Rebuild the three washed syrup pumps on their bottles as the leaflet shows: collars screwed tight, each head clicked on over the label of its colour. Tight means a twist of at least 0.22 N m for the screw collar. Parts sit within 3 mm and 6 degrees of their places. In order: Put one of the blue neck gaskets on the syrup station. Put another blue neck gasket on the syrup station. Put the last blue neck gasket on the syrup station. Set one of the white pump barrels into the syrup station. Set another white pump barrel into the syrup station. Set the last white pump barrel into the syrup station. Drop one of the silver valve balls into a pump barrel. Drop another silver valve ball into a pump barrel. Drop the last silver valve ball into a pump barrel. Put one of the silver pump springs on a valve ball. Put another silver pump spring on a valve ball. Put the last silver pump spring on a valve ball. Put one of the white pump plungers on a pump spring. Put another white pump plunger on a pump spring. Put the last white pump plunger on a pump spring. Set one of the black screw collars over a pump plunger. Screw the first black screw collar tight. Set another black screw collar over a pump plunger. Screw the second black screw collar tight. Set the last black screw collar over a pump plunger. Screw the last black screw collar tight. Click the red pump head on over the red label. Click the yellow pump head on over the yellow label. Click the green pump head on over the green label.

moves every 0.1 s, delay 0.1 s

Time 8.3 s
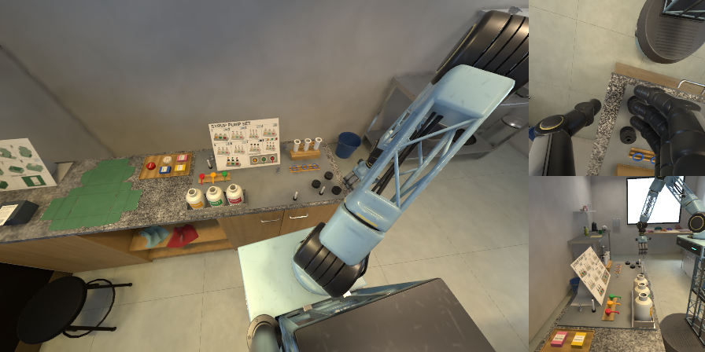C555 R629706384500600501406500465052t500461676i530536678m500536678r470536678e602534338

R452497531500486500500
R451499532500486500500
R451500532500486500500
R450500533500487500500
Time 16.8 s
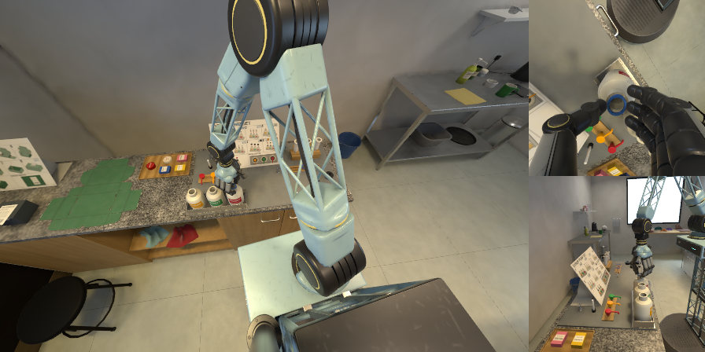C555 R462691372500600500446500416032t500471676i530525678m500526678r470526678e509523335

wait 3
Rt500501500m500499500
R501501500t500499500m500499500
Ri500501500m500501500r500501500
R500501500t500499500m500501500
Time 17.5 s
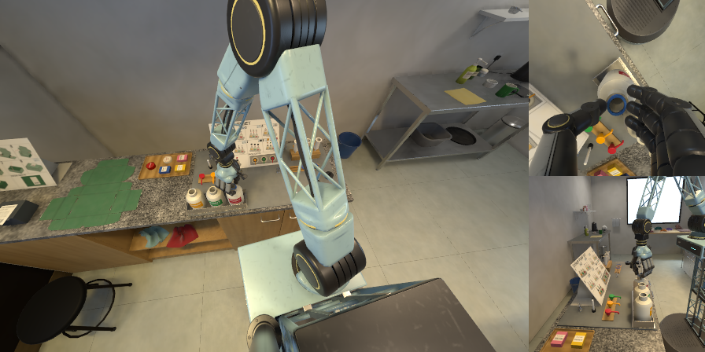C555 R462692372500600500446500416032t500471676i530525678m500526678r470526678e508523335

Rt500499500i500502500m500502500r500502500
R500499500t500498500i500502500m500502500r500502500
R501495500t500495500i500506500m500506500r500505500
R502490500500501500500t500493500i500508500m500507500r500507500
R508486504500507500500i500507500
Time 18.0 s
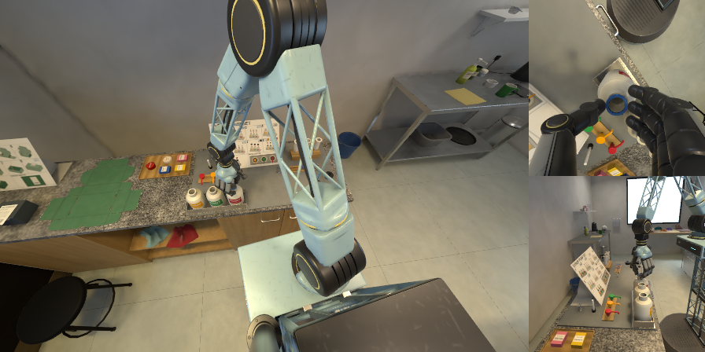C555 R462691372500600500446500416038t500468676i530528678m500530678r470529678e509523335

R518485509500515500500m500503500
R533490516500523499500
R545496522499529499500
R550500526500531500500
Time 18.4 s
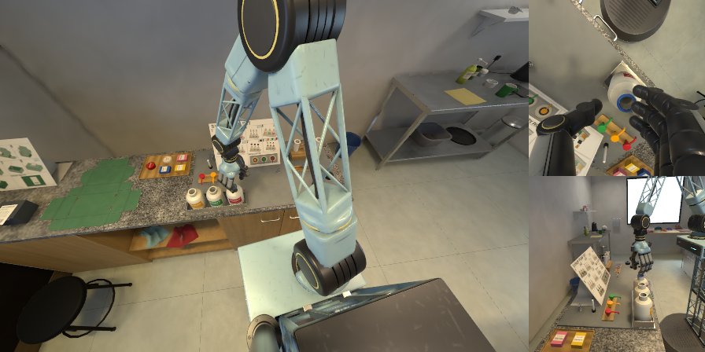C555 R470686376500600500430500428049t500463676i530535678m500535678r470535678e514520332

R553503527500530500500e515499506
R553505526500528500500e513502509
R553507526500527500500
R553507526500527499500
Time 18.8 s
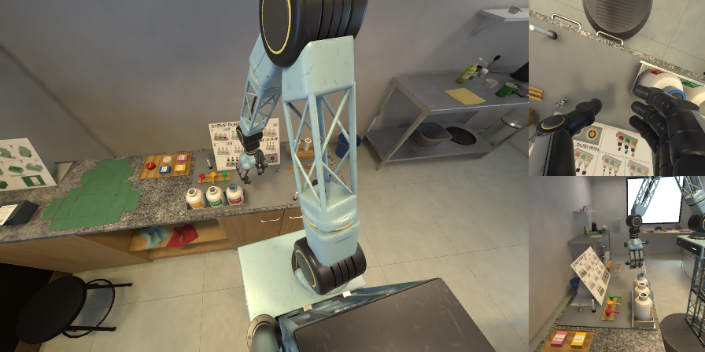C555 R491687387500600500406499465049t500463676i530535678m500535678r470535678e521519335

R554508526500526499500
R553508527501526499500
R553510527501526499500
R553510526500525500500
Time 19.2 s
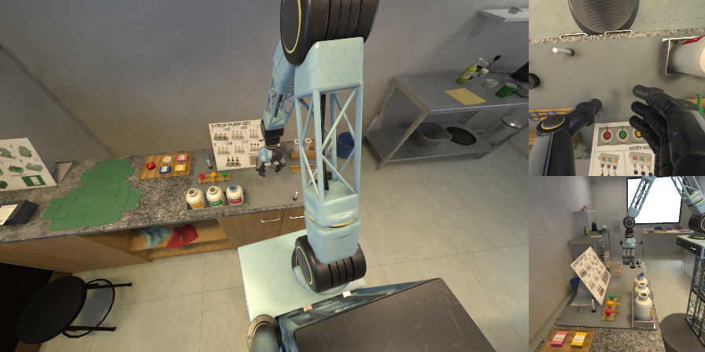C555 R514690398500600499400500503049t500463676i530535678m500535678r470535678e528522341

R553511526500525500500
R553512526500525499500
R552512526501525499500e512515521
R551513526501525499500
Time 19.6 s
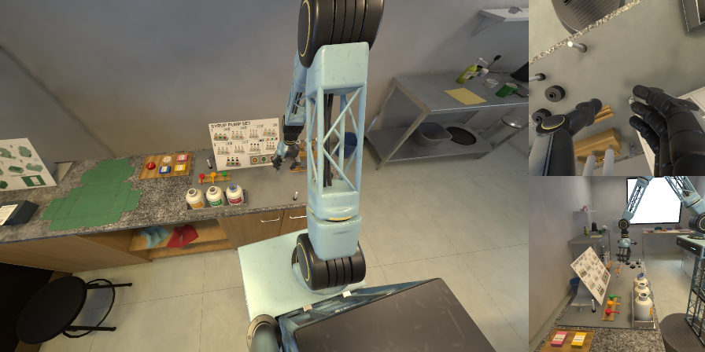C555 R536695410500600499408500540049t500463676i530535678m500535678r470535678e535527350

R552514525501526499500
R552515525500526500500
R552516525500526500500
R550517525501527499500
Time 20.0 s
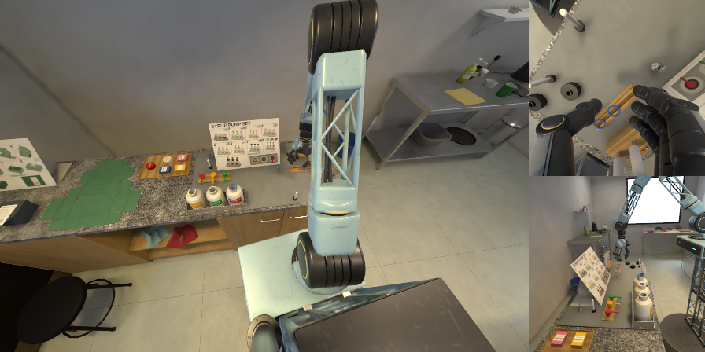C555 R558701421500600499430500571049t500463676i530535678m500535678r470535678e543535360

R548518524501527499500
R542519521501525499500
R537519518501524500500e508525521
R528518514501521500500e505523518
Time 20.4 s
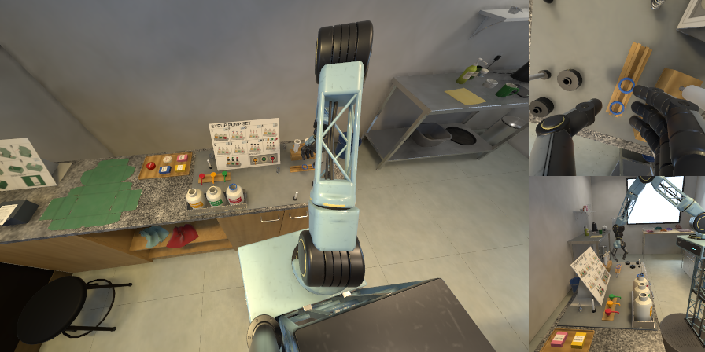C555 R578709431500600499462501592049t500463676i530535678m500535678r470535678e549546370

R519517510501517499500e504519514
R511514505501510499500
R505510502
hold
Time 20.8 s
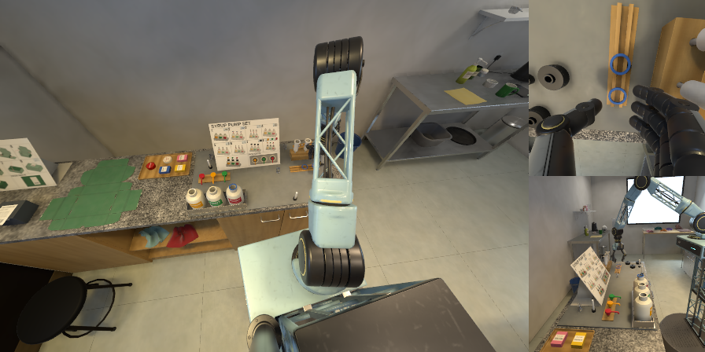C555 R587716435500600500486500599049t500463676i530535678m500535678r470535678e552554377

R500501500500500500500
hold
hold
R500505500
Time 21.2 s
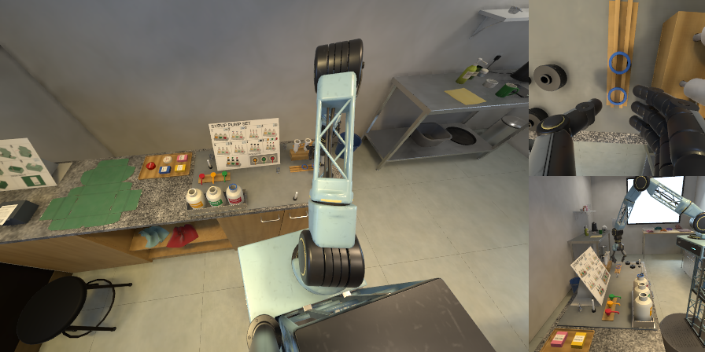C555 R588717435500600500487500599049t500463676i530535678m500535678r470535678e552555377

R500510501
R500517501
R500520500
R500517499
